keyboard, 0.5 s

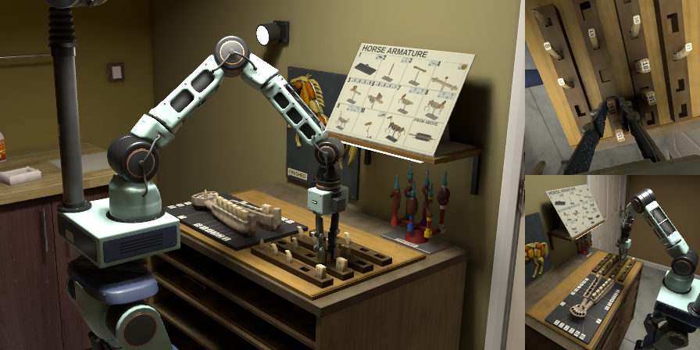R 176 707 1733, 0 100 0, 78 0 63, 28. Base. Camera 767, 0 27 96, 100 -1 0

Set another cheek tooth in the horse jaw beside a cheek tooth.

> f1 x28
